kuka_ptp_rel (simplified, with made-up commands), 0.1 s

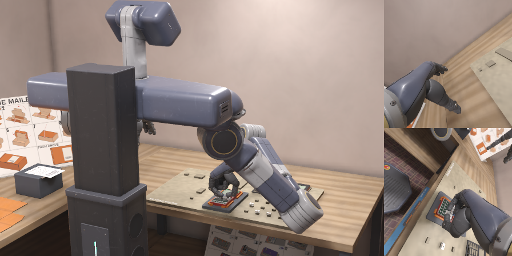R joints 54 45 -79 115 65 -87 -39, 372 -98 41, 9 -12 -99, 6 99 -12, 2, tips 18 34 106, 18 58 108, 6 43 69, -10 41 62, -22 39 56. L joints 7 25 8 128 9 -101 -9, 467 251 161, 26 0 -97, -97 0 -26, 96, tips 15 12 123, 21 -106 124, 4 -106 125, -13 -107 122, -28 -104 102. Torso joints 519. Base. Camera -1191 -782 760, 86 44 -28, 45 -89 -2

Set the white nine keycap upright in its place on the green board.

R: PTP_REL {A1 0.11, A2 -0.22, A3 -0.28, A4 -0.51, A5 0.16, A6 0.11, A7 -0.85}
R: GRIP(0.1)
